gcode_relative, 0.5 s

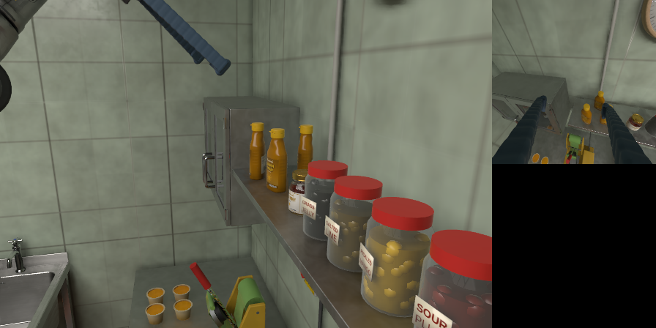R 672 411 1976, 71 24 -66, 18 -97 -16, 190. Camera 529 -653 1945, 22 94 -25, 97 -23 0

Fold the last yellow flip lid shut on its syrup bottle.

M2
